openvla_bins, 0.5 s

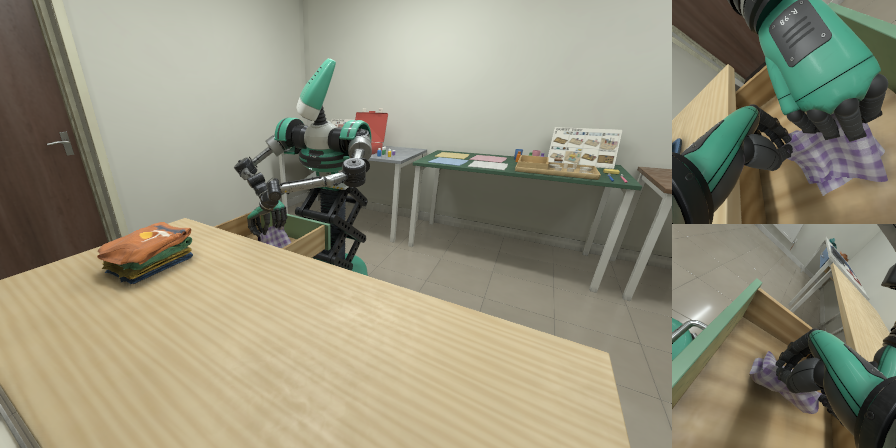R -253 -1 1401, 5 93 35, 81 17 -57, 0, tips 16 45 122, 21 57 125, 4 55 124, -13 51 122, -27 53 110. L -309 35 1315, 6 93 36, 87 13 -48, 0, tips 16 -43 122, 20 -58 125, 4 -58 125, -13 -52 121, -27 -54 109. Base. Camera 1286, -1 -92 -38

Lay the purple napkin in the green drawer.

99 142 154 124 129 124 0 128 128 128 128 128 128 128 128 128 128 128 128 128 128 128 99 141 153 125 130 123 0 128 128 128 128 128 128 128 128 128 128 128 128 128 128 128 128 128 128
